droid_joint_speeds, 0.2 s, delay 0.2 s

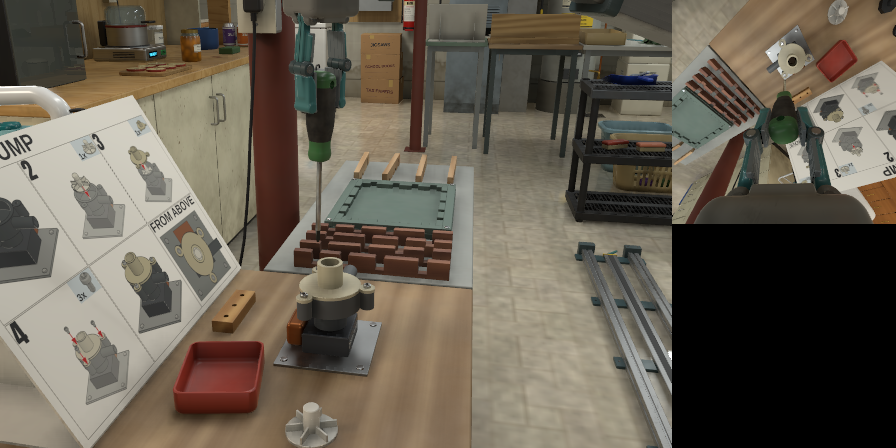R joints -24 108 231 215 -1 -107 55, 845 344 295, 3 -1 -100, 53 85 0, 32. Torso joints 514. Base. Camera 678 1035 407, 20 -92 -35, -98 -21 0

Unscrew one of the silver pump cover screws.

[0.00, 0.00, 0.000, 0.000, 0.00, 0.00, 0.00, 1.00, 0.000, 0.000, 0.000, 0.00]
